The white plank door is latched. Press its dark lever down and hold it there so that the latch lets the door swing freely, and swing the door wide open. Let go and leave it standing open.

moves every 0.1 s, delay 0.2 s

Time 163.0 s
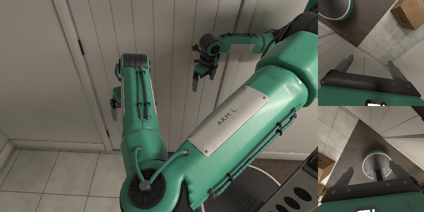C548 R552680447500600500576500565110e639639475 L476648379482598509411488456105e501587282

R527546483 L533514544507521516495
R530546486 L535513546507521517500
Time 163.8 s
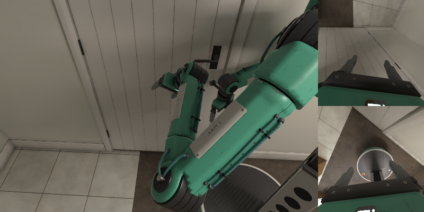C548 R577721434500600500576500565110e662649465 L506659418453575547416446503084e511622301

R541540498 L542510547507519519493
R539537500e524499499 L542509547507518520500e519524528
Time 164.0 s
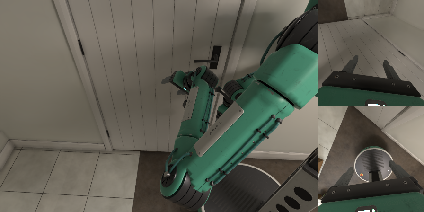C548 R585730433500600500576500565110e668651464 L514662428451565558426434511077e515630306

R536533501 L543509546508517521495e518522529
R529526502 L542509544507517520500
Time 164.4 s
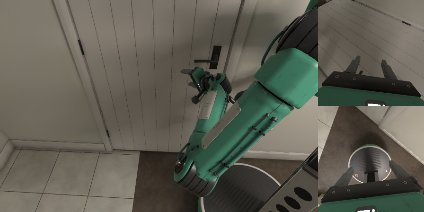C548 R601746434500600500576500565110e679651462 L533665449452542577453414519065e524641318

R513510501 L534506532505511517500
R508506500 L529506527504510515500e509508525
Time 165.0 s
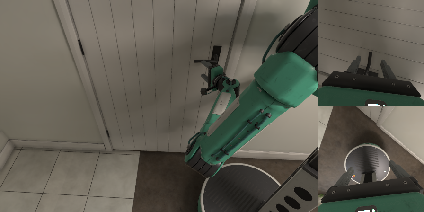C548 R608752434500600500576500565110e684651461 L554669469462518591492402516062e533649335

L508501505500503504500
L504499503
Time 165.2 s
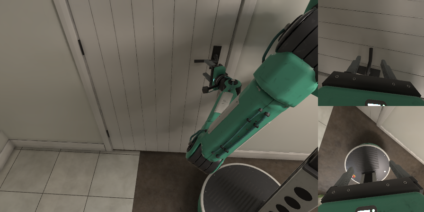C548 R608752434500600500576500565110e684651461 L558670472464516592498401516062e535650338

hold
hold
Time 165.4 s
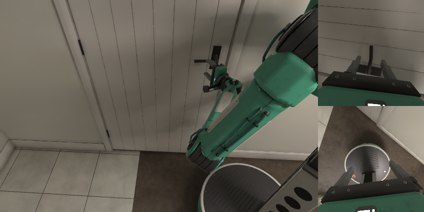C548 R608752434500600500576500565110e684651461 L559670473466515593501401516062e535650339

hold
hold
hold
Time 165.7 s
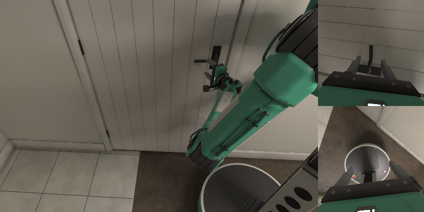C548 R608752434500600500576500565110e684651461 L559670473466515593501401516062e535650340

R500499499 L501499498
hold
R501499499 L501499498
R501499499
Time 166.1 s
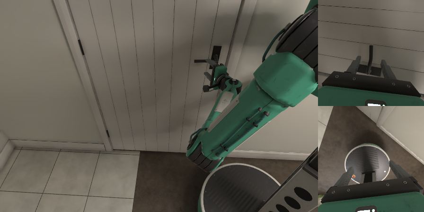C548 R608752434500600500576500565110e684651461 L559670473466515593501401516062e535650340

hold
L500499500500500501495
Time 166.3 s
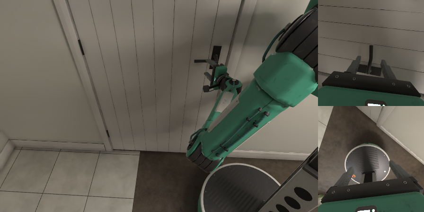C548 R608752434500600500576500565110e684651461 L559670473466515593501401516062e535650340

L499500505
L497501512501500500486
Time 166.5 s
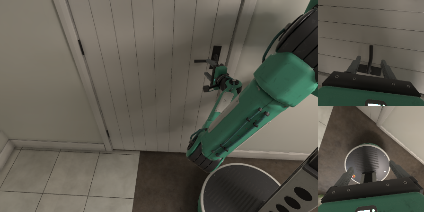C548 R608752434500600500576500565110e684651461 L559670473466515593501401516062e535650339

L494502522
L492503531500500500490
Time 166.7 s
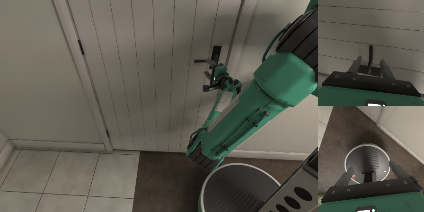C548 R608752434500600500576500565110e684651461 L559670475466514593502401516048e535650340

L490504535
L489504532500500500496e499496530
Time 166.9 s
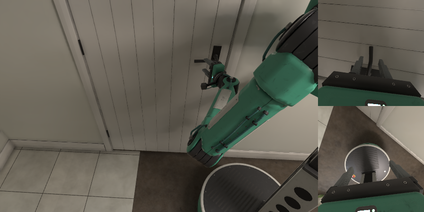C548 R608752434500600500576500565110e684651461 L557671480466514593501401515038e536651344

L491503522
L495501513500500500467
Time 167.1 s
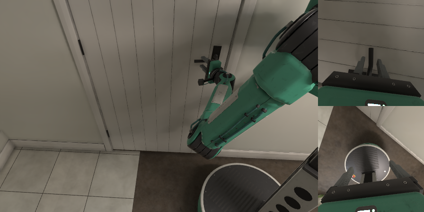C548 R608752434500600500576500565110e684651461 L555672488466514593502401515033e537650351

L498500505
L499500502500500499500
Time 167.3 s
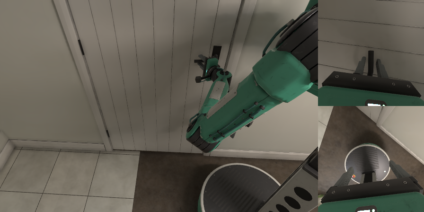C548 R608752434500600500576500565110e684651461 L553673493466514593501401515022e537649356

L499504502500500497500
L500509502499500493500
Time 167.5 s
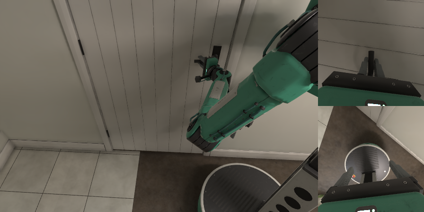C548 R608752434500600500576500565110e684651461 L553673493466514593500401515019e537649357

L501516502499501489500
L503522501499501485500
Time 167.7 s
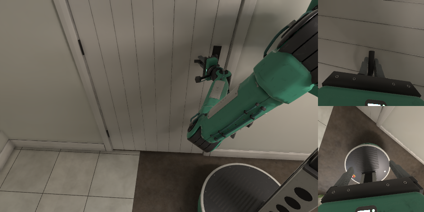C548 R608752434500600501576500565110e684651461 L553673493466516593496401515018e537650357

L505525501498501484500
L507525501498500485500
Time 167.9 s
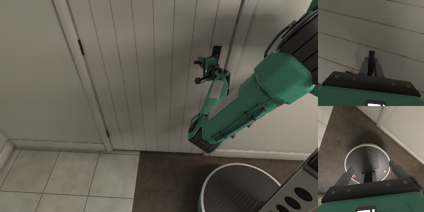C548 R608752434500600501576500565110e684651461 L554676493468520593484403516017e538650357

L509525501498500485500
L511525501497500485500
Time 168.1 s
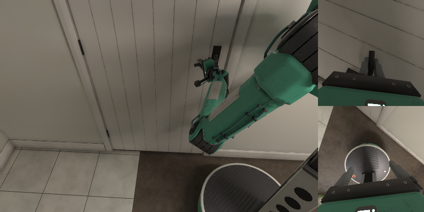C548 R608752434500600501576500565110e683651461 L554679493472525593470406516018e538650356

L513523501497501485500
L514522500497501486500
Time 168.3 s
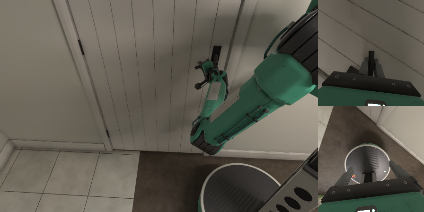C548 R608752434500600501576500565110e683651461 L556682493476529593457411517018e540651355

L513519500497500489500
L512516500497500493500
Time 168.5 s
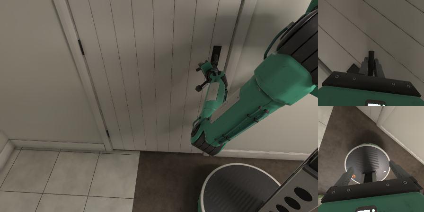C548 R608752434500600501576500565110e683651461 L557685493480533592446418518018e540651355

L510513501498501497500
L508511501498501501500
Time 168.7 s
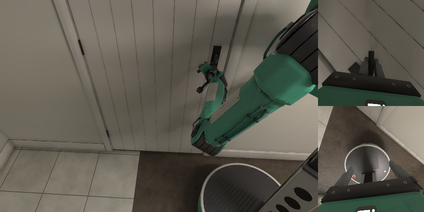C548 R608752434500600501576500565110e684651461 L558687493484535592438424518018e540651355

hold
hold
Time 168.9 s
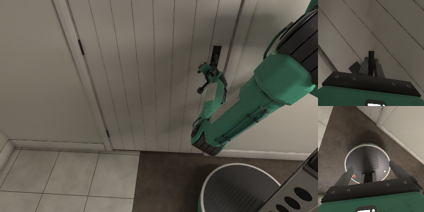C548 R608752434500600501576500565110e684651461 L559687493485536592436425519018e540651355

L507510496
L507510490498502502500
L505510479498504502500e490498483
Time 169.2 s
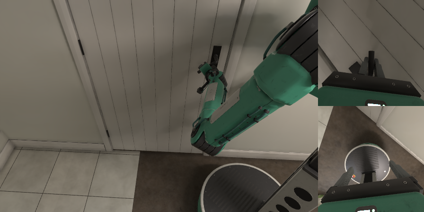C548 R608752434500600501576500565110e684651461 L559687493485536592436425519018e540651355

L503510467499506503500e484496473
L500510454499508503500
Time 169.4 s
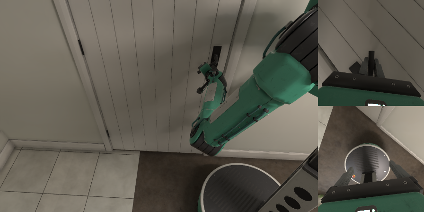C548 R608752434500600500576500565110e684651461 L559687491486536592436426520018e539651354

L498510447499509503500
L495510444499510503500
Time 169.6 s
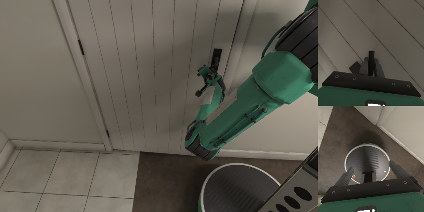C548 R608752434500600500576500565110e684651461 L558687485490536593437425523018e535650349

L493510445499510503500
L491510446499510503500
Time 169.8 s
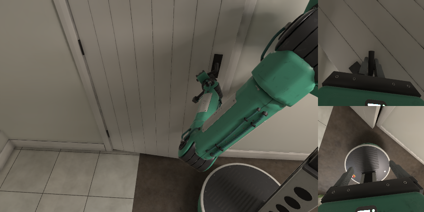C548 R608752434500600500576500565110e684651461 L555687473497536593439425527018e529647339

L489510446499510503500
L486510447498510503500
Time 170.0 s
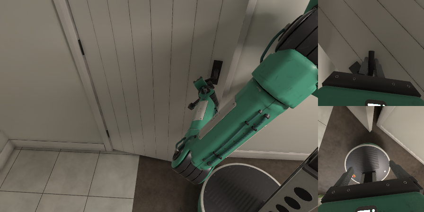C548 R608752434500600500576500565110e684651461 L552687462504536593441425531018e524643328

L484509447499509504500
L481508449500509506500
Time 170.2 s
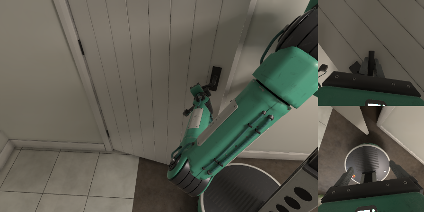C548 R608752434500600500576500565110e684651461 L549687451511535593443425535018e520638317

L478506450501510509500
L474504453503509513500
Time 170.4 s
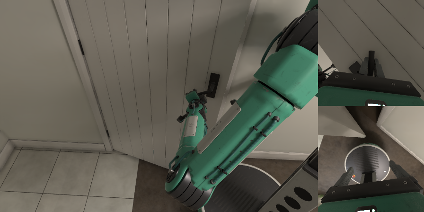C548 R608752434500600500576500565110e684651461 L544687440517535592446425538018e518633307

L471501457505509515500
L470500461507508517500
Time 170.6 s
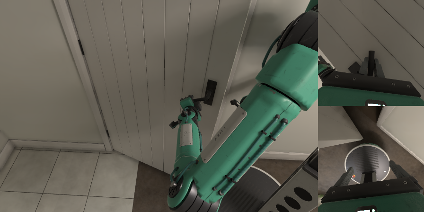C548 R608752434500600500576500565110e684651461 L538686430522534591453421541018e519629298

L470498465509507518500
L469498468510507519500
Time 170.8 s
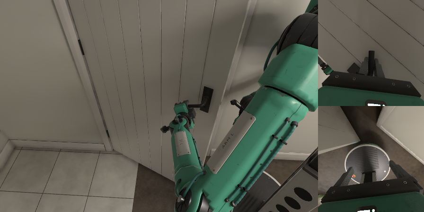C548 R608752434500600500576500565110e684651461 L531685421525532591463416540018e523626290

L469497470511507518500
L467496470511507518500
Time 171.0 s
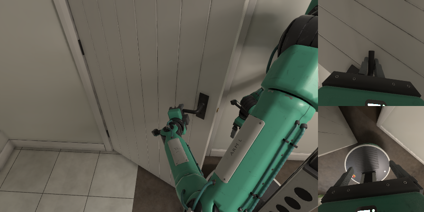C548 R608752434500600500576500565110e684651461 L524683414527528592474410535018e526624284

L464495470512507517500
L461495470512507516500
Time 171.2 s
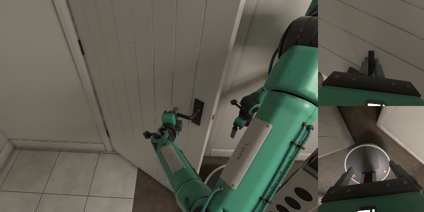C548 R608752434500600500576500565110e684651461 L517680407530524592486405529019e529623281

L459495469511507515500
L456497470509508512500
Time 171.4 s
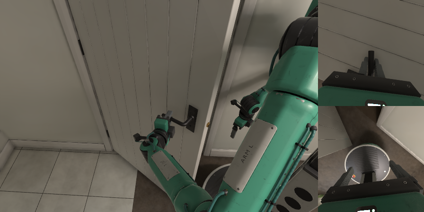C548 R608752434500600500576500565110e684651461 L510678400534519592497402522019e530622279

L455499470506508508500
L453500472504508505500
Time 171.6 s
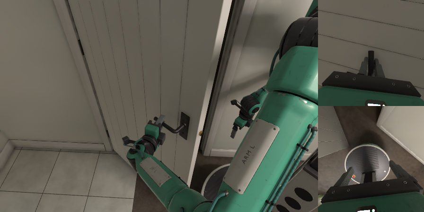C548 R608752434500600501576500565110e684651461 L502676392539516591506401515019e529621279

L453501474502508504500
L454501477502507504500
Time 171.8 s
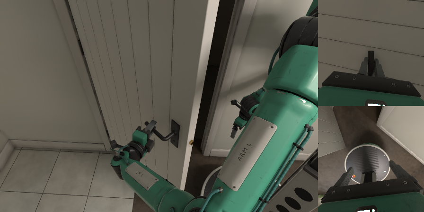C548 R608752434500600501576500565110e684651461 L492675385545514588509401511019e525620281

L457501481502507503500
L464501487502506503500
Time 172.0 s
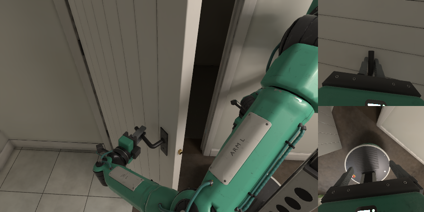C548 R608752434500600501576500565110e684651461 L483675378552514584510401510019e520618284

L473500493502504503500
L483498499502502503500
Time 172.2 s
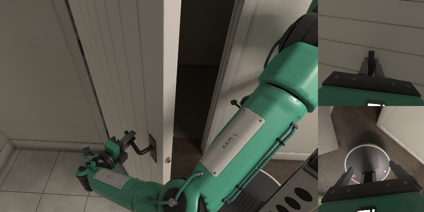C548 R608752434500600501576500565110e684651461 L474675372557514581511401510018e514618290

L490496502503501503500
L494494504
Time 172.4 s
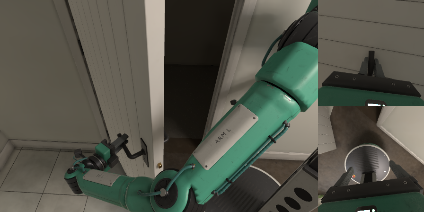C548 R608752434500600501576500565110e684651461 L468675370559515579511401510018e510618295

L496493506503500503537
hold
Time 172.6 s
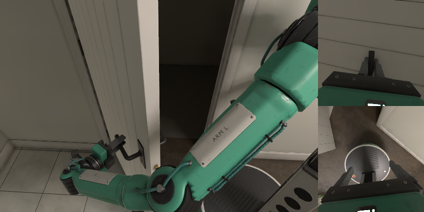C548 R608752434500600501576500565110e684651461 L466675369560515578512401510018e508618298

L499494505
hold
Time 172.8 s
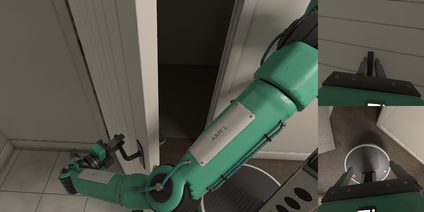C548 R608752434500600500576500565110e684651461 L465673370560515578513401509035e508618298

L502499497
hold
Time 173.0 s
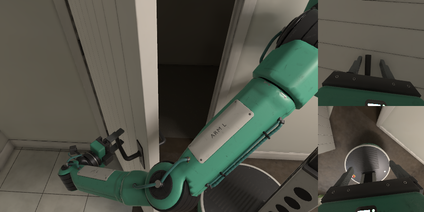C548 R608752435500600500576500565110e684651461 L465673371560515578514401508055e507618299

L502499498
R501500501 L501499501
